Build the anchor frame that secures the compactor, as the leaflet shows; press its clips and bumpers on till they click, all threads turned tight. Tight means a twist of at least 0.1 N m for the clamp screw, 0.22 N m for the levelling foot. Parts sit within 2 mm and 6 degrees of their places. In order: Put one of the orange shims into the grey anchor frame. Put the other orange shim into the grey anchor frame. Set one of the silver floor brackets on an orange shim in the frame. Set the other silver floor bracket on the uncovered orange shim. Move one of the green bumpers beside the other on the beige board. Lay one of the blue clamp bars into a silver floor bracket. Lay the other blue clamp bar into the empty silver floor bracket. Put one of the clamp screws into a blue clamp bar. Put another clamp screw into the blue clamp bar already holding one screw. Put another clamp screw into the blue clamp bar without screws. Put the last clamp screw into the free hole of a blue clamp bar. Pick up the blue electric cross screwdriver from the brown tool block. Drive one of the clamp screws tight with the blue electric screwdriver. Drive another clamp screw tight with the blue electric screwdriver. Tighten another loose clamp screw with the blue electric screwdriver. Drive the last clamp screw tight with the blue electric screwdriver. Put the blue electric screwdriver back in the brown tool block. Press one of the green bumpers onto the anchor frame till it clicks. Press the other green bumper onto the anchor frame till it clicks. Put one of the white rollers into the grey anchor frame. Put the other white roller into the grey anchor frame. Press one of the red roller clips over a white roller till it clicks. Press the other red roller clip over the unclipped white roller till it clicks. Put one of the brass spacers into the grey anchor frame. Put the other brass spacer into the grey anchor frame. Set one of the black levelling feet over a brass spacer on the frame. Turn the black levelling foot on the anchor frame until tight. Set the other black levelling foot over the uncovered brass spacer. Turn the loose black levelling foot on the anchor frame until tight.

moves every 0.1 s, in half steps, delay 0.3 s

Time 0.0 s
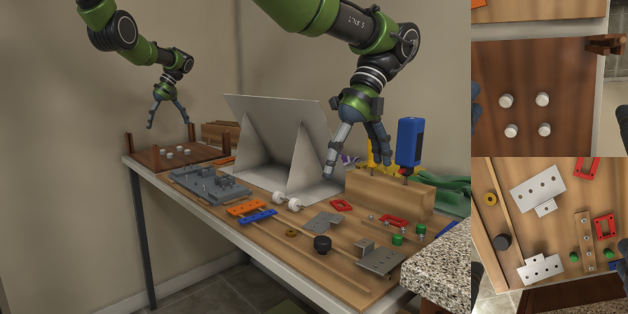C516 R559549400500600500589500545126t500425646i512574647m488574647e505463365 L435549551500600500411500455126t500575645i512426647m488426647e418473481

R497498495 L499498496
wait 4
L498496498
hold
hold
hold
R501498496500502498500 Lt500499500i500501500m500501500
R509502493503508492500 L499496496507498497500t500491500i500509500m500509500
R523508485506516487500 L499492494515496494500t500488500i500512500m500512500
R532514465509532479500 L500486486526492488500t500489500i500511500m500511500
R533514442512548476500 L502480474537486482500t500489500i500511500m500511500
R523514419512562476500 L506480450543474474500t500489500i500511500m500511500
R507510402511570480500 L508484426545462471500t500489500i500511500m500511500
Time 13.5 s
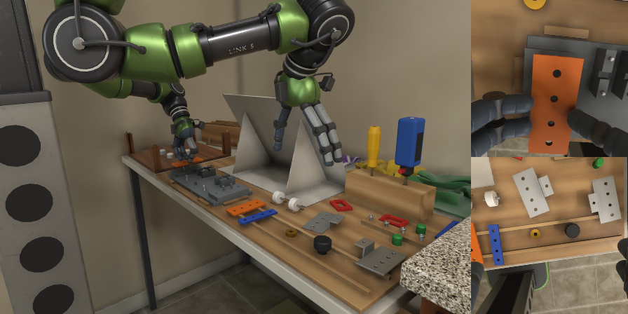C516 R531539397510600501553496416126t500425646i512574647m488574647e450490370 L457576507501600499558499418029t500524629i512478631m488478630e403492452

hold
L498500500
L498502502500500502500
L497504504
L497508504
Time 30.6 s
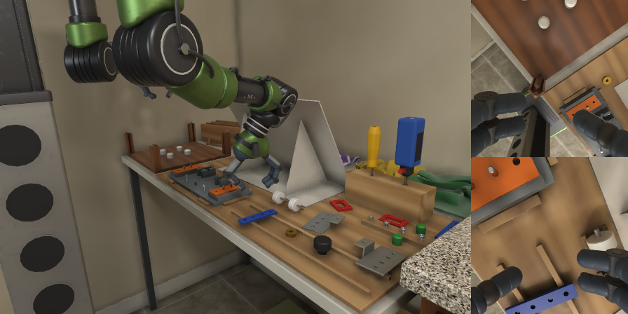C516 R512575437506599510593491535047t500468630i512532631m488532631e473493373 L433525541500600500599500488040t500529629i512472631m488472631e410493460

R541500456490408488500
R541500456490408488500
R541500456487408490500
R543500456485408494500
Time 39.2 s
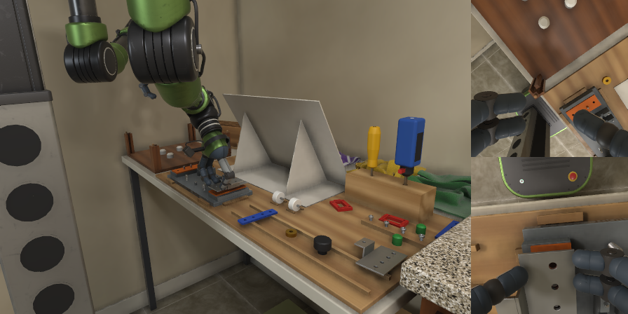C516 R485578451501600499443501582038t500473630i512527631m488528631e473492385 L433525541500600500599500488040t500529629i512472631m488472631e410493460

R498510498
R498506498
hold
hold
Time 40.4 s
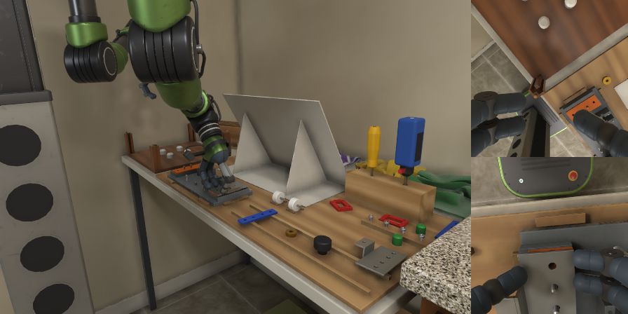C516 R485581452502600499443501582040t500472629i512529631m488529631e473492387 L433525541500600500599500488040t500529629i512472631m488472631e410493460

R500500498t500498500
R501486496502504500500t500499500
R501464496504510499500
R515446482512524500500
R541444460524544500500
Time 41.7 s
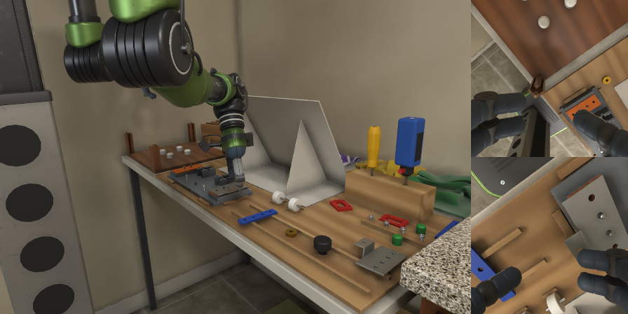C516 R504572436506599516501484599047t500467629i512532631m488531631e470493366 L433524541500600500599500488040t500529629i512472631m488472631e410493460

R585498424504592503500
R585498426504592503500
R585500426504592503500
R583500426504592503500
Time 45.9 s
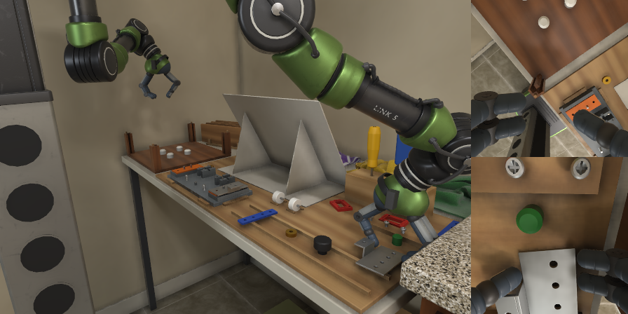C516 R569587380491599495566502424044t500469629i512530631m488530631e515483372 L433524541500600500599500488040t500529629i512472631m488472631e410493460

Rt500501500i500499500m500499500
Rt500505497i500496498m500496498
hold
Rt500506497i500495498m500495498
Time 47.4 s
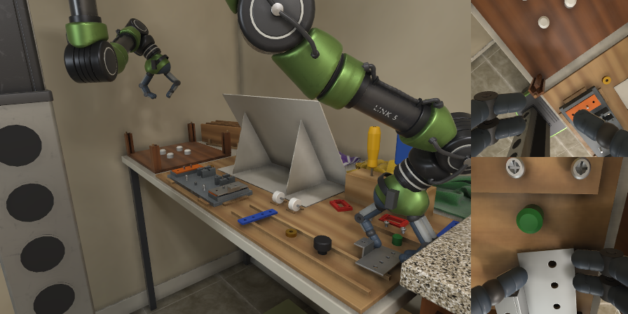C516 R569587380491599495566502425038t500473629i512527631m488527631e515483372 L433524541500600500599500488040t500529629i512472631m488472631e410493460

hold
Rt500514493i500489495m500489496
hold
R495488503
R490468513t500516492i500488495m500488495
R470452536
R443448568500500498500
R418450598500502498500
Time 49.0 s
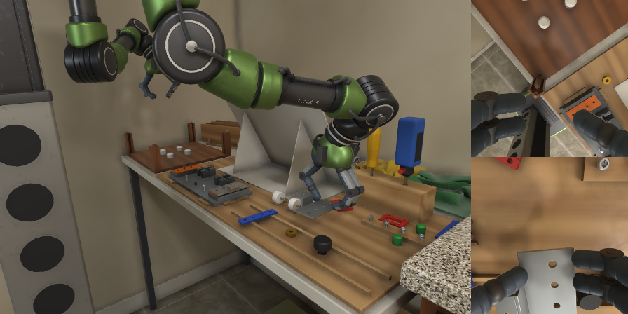C516 R543572412493600495564501423038t500473629i512527631m488527631e480493375 L433525541500600500599500488040t500529629i512472631m488472631e410493460

R397466626504504499500
R397466626
R397466626504504499500
R399466626504504499500
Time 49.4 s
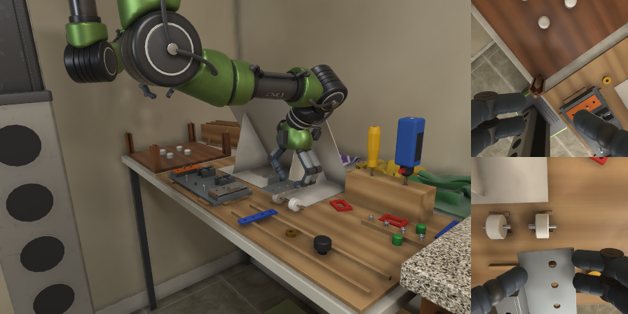C516 R527567432494600496563501422038t500473629i512527631m488527631e472493373 L433525541500600500599500488040t500529629i512472631m488472631e410493460

R399466626504504499500
R399466626504504499500
R399464628504504499500
R399464628504504499500
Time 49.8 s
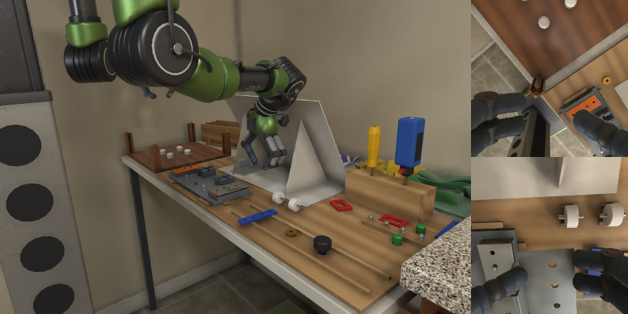C516 R511562452496600497561501421038t500473629i512527631m488527631e472493372 L433525541500600500599500488040t500529629i512472631m488472631e410493460

R399464628
R399464628504502499500
R399464628504502499500
R397464627504504499500
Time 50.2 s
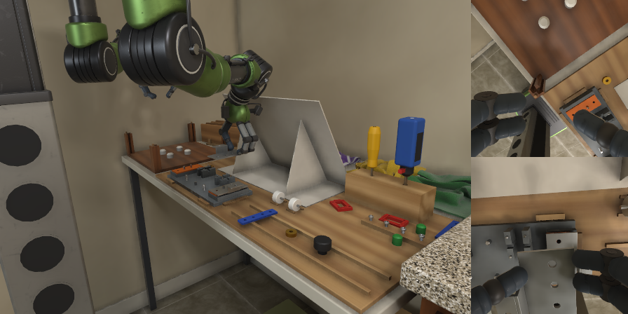C516 R495557471497600499560501420038t500473629i512527631m488527631e475493378 L433525541500600500599500488040t500529629i512472631m488472631e410493460

R397464627
R399466626502504498500
R400468622502502498500
R413480604502502498500
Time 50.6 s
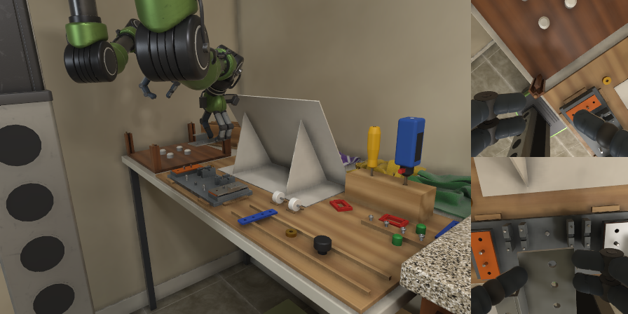C516 R480552491498600500558501419038t500473629i512527631m488527631e476491392 L433525541500600500599500488040t500529629i512472631m488472631e410493460

R433498577
R461510544
R480510521
hold
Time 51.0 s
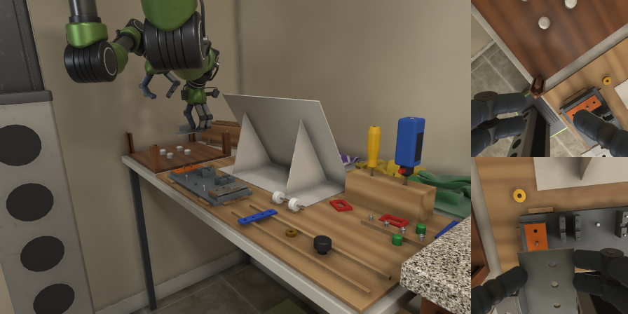C516 R465549509499600500557501418038t500473629i512527631m488527631e474486408 L433525541500600500599500488040t500529629i512472631m488472631e410493460

R498500500502500500500
hold
hold
hold
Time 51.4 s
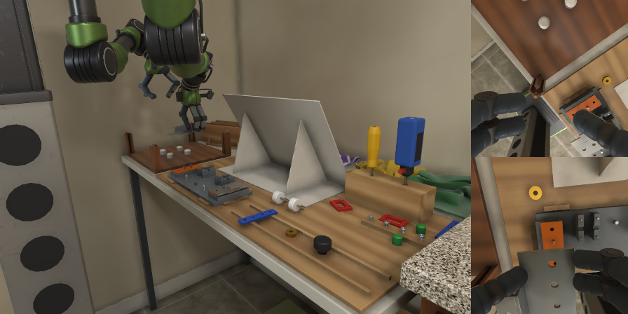C516 R463550512499600501557501418038t500473629i512527631m488527631e473485411 L433525541500600500599500488040t500529629i512472631m488472631e410493460

R498506498e500508500 L498506498e500508502
R499520496e500522500 L498520498e500522502
R501538496e500540500 L501540496e500540500
R501556496e500552500 L501556496e500552498
R500566498e500556502 L501568496e500558498
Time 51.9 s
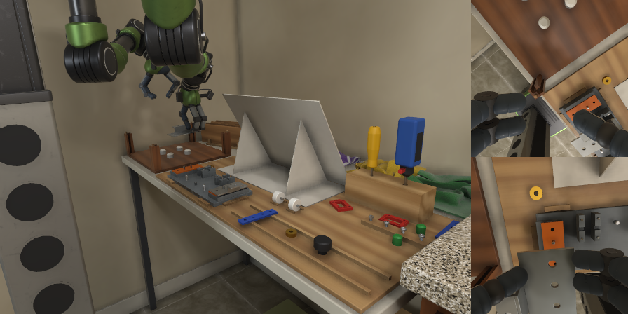C516 R463551512499600501557501418038t500473629i512527631m488527631e473486411 L433525541500600500599500488040t500529629i512472631m488472631e410494460

R500564498e500558502 L498564498e500558500
R498560498e500558502 L498562498e500558500
R498556498e500558500 L498558498e500558500
R499554496e500558500 L499556496e500558500
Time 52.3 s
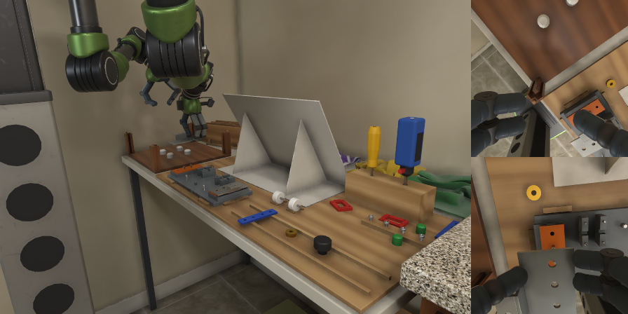C516 R463560512499600501557501418038t500473629i512527631m488527631e473494411 L433534541500600500599500488040t500529629i512472631m488472631e410502460

R499554496e500558500 L501554496e500558500
R501552496e500558500 L501552496e500558502
R500544498e500558500 L501544496e499558504
R500530498e500546500 L498530498e501546506
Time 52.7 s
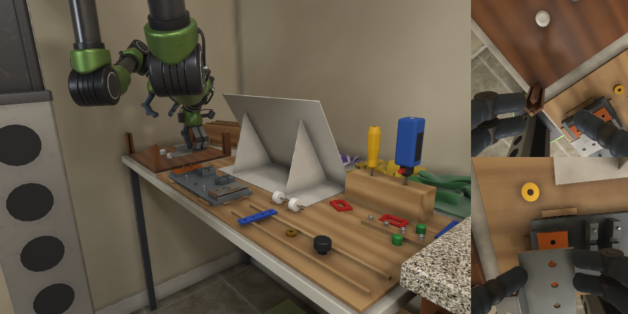C516 R463569512499600501557501418038t500473629i512527631m488527631e473504411 L433544541500600500599500488040t500529629i512472631m488472631e410511460

hold
L498504498
hold
hold
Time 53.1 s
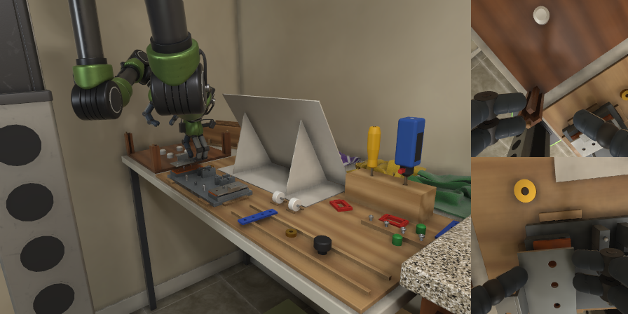C516 R463576512499600501557501418038t500473629i512527631m488527631e473511411 L433550541500600500599500488040t500529629i512472631m488472631e410519460

hold
R500500498499502504500
R501502496
R501506496499502504500
R499508496
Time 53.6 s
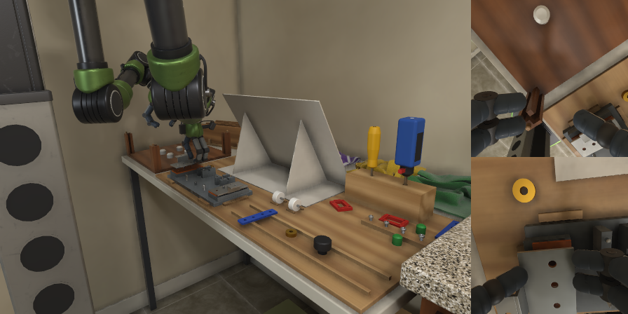C516 R463576512499600501557501418038t500473629i512527631m488527631e473512411 L433551541500600500599500488040t500529629i512472631m488472631e410519460

R499510496
R498510498
R500512498
R500512498
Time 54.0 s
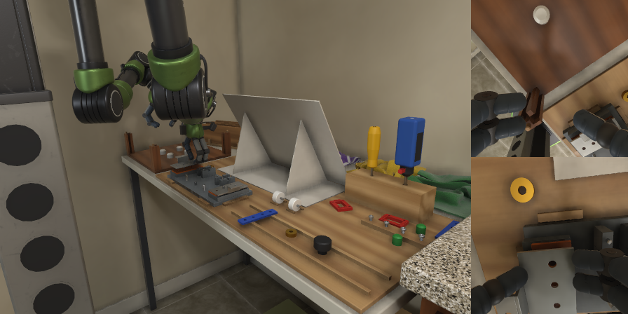C516 R463577512497600501556502417038t500473629i512527631m488527631e473512411 L433551541500600500599500488040t500529629i512472631m488472631e410519460

R500512498
R500510498
hold
hold
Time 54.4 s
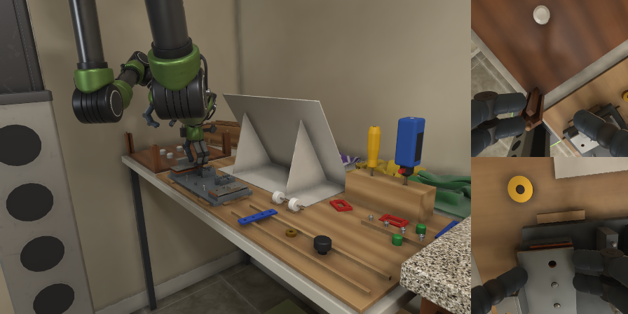C516 R463580512497600501556502417038t500473629i512527631m488527631e473511411 L433551541500600500599500488040t500529629i512472631m488472631e410519460

R499502496
hold
hold
R500498498
hold
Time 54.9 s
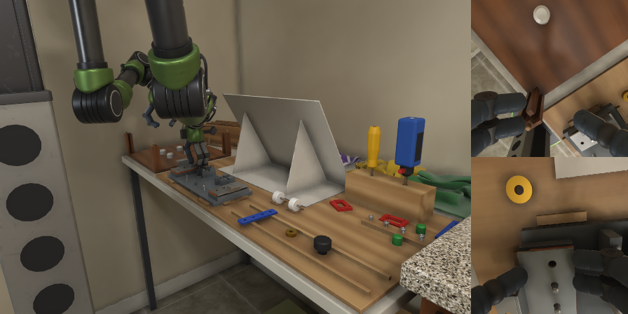C516 R463581512497600500556502417038t500473629i512527631m488527631e473511412 L433551541500600500599500488040t500529629i512472631m488472631e410519460

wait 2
Rt500513494i500490496m500490496
Rt500505498i500496499m500496499
Rt500499500i500501500m500501500
R500498498500500500500t500498500i500502500m500502500
Rt500496500i500504500m500504500
Rt500496500i500504500m500504500
Rm500504500
R499500496
R499498496m500503500
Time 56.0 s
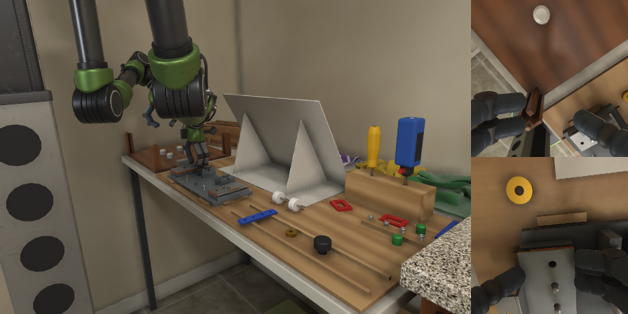C516 R463580512497600500556502417043t500469629i512530631m488529631e473511412 L433551541500600500599500488040t500529629i512472631m488472631e410519460

R499484496m500503500
R499464496m500503500
R499444496m500501500
R499432496m500499500
R499444496
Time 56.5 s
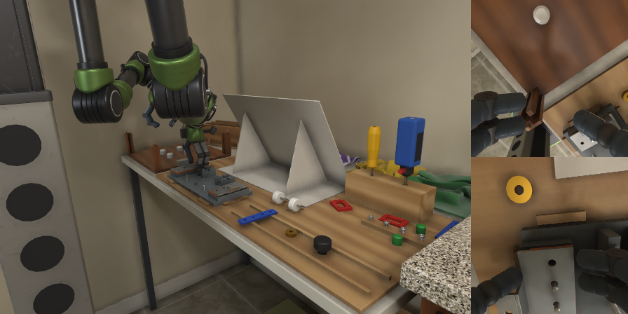C516 R463579512497600500556502417047t500468629i512531631m488533631e473511411 L433551541500600500599500488040t500529629i512472631m488472631e410519460

hold
hold
hold
hold
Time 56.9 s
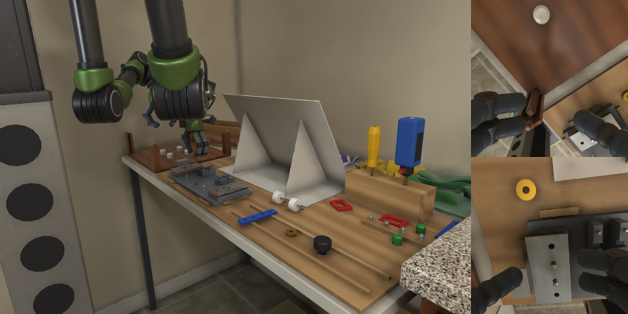C516 R463570512497600500556502417047t500468629i512531631m488532631e473512410 L433551541500600500599500488040t500529629i512472631m488472631e410519460

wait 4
R501498496
hold
hold
hold
Rt500499500
Rt500495505i500504504m500504505
Rt500482514i500517513m500516513
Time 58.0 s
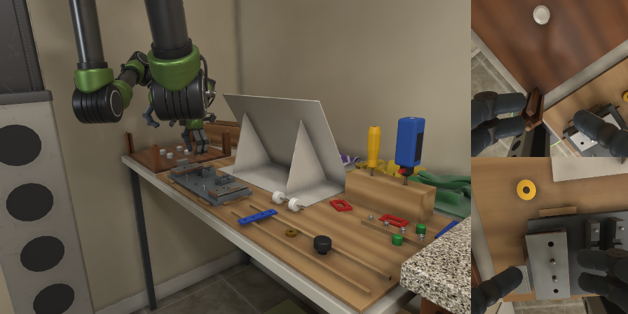C516 R463569511497600500556502417047t500468629i512531631m488532631e473512410 L433551541500600500599500488040t500529629i512472631m488472631e410519460

Rt500468516i500531516m500531516
Rt500465510i500534510m500534510
Ri500520504m500520504
Rt500488499i500512499m500512499
hold
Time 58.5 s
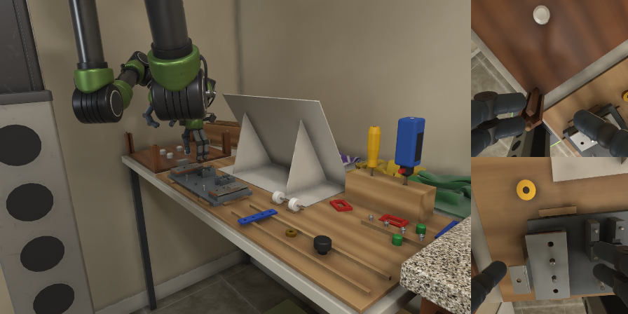C516 R463569511497600500556502417118t500432646i512566647m488567647e473512410 L433551541500600500599500488040t500529629i512472631m488472631e410519460

hold
R506476487502506500500t500503500i500497500m500496500
R519456471502510500500t500512500i500487500m500487500
R544452436500518500500t500512500
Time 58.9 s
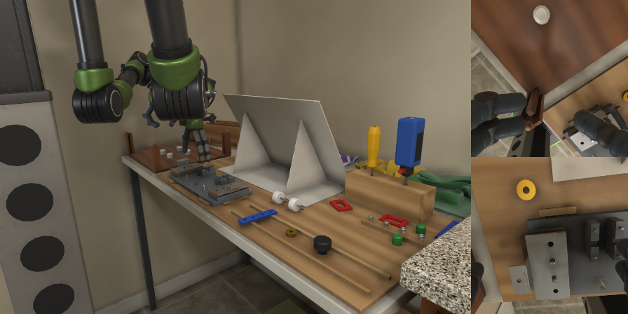C516 R463569512497600500556502417126t500425645i512573646m488574646e473512410 L433551541500600500599500488040t500529629i512472631m488472631e410519460

R570464402500524502500t500511500i500489500m500489500
R589482374498530500500t500511500i500489500m500488500
R597492361500532500500t500512500i500488500m500488500
R599496358498534500500t500511500i500489500m500488500
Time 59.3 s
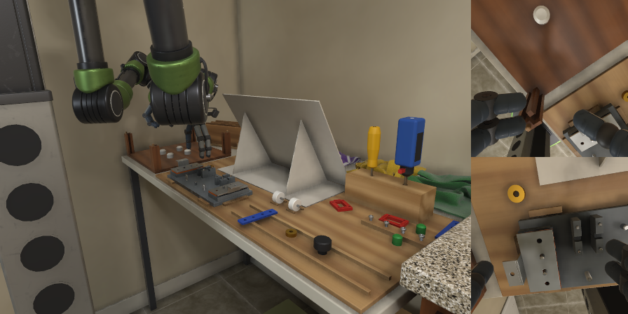C516 R468563504497600501550502413105t500438646i512560647m488560647e474515402 L433551541500600500599500488040t500529629i512472631m488472631e410519460

R599498358498534500500t500511500i500488500m500488500
R601500358498536500500t500511500i500488500m500488500
R599502358498536500500t500511500i500488500m500488500
R602502356498538498500t500512500i500488500m500488500
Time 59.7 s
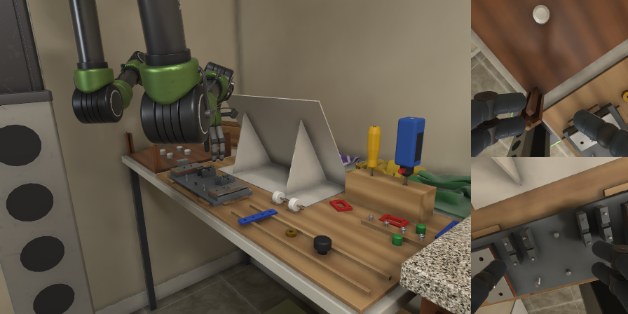C516 R484562483497600501534503406077t500452646i512546647m488546647e475519382 L433551541500600500599500488040t500529629i512472631m488472631e410519460

R600500356498538498500t500512500i500488500m500488500
R600500356498540498500t500512500i500488500m500488500
R599500358498540500500t500512500i500489500m500493500
R601502358498540500500t500506498i500495499m500495499
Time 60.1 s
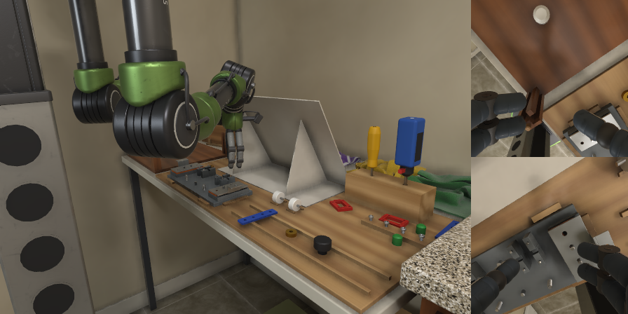C516 R500563461497600502514502401049t500466646i512532647m488531647e469519365 L433551541500600500599500488040t500529629i512472631m488472631e410519460

R601502360496540497500t500503500i500497500m500497500
R601502358496540497500t500506499i500496499m500495499
R601502358496542497500t500513496i500490497m500490497
R601502358498542498500t500502500i500498500m500498500
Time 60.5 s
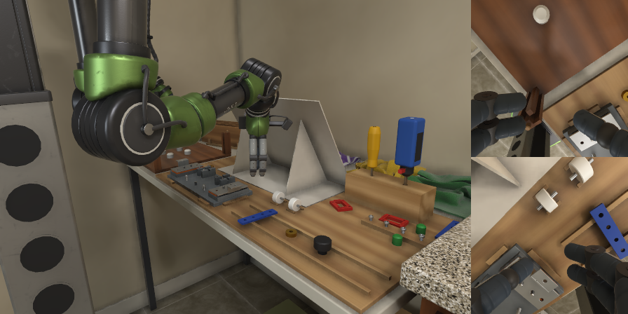C516 R516563439497600502492502400030t500476645i512523646m488523646e458517358 L433551541500600500599500488040t500529629i512472631m488472631e410519460

R601502358498542498500t500497501i500502501m500502501
R601502358498540498500
R603502358496540499500t500497501
R604500356496540499500
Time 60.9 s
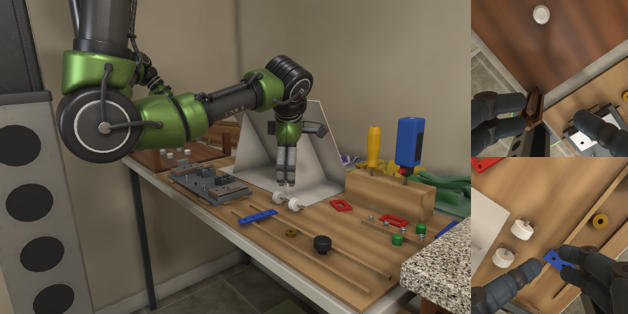C516 R532563417498600502470501405020t500481644i512518646m488519646e450516363 L433551541500600500599500488040t500529629i512472631m488472631e410519460

R605502359496540499500
R612502366496538497500
R622502384496538497500
R636500434498536498500
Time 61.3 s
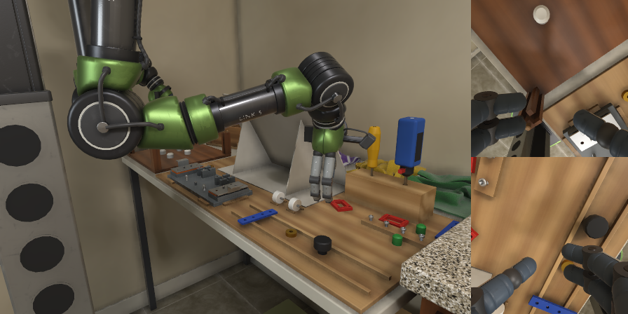C516 R548563396498600502450501413025t500478645i512520646m488521646e455518372 L433551541500600500599500488040t500529629i512472631m488472631e410519460

R645500493498536498500
R649498546498534500500
R644504575498534498500
R629528581498532498500
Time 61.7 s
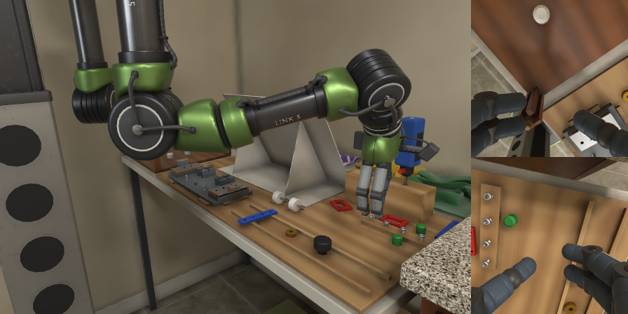C516 R568563383499600502434500425025t500478645i512521646m488521646e472519373 L433551541500600500599500488040t500529629i512472631m488472631e410519460

R606556573498528498500
R569572549498522498500
R536570528500514498500
R511550510501508496500
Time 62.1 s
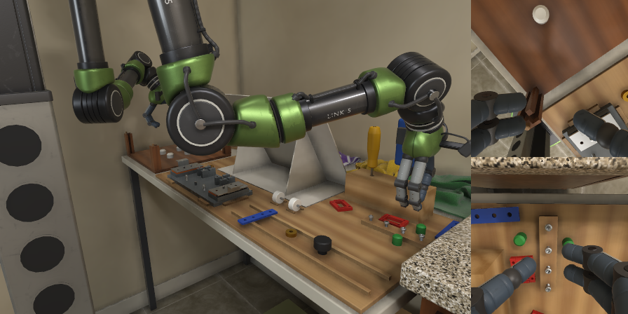C516 R589567394499600501422499438025t500478645i512521646m488521646e490518375 L433551541500600500599500488040t500529629i512472631m488472631e410519460

R500528502
hold
hold
R498500500500500500500
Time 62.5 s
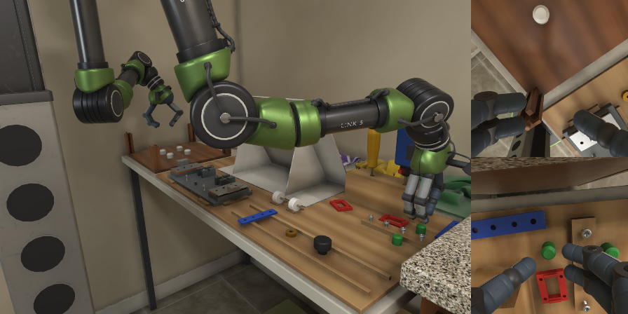C516 R594576398500600500418500443025t500478645i512521646m488521646e494517376 L433551541500600500599500488040t500529629i512472631m488472631e410519460

hold
R500508500
R502524500
R502534502
R500536502
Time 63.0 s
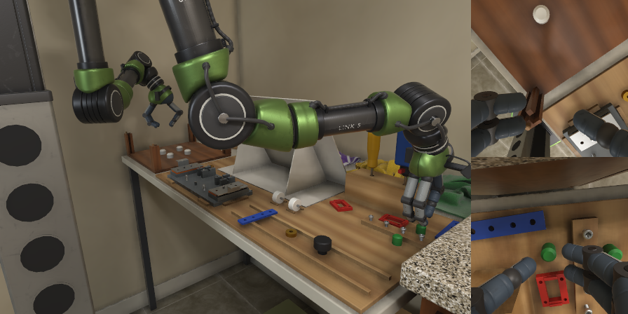C516 R594577398500600500418500443025t500478645i512521646m488521646e494517376 L433551541500600500599500488040t500529629i512472631m488472631e410519460

R500526500
hold
hold
R498500500
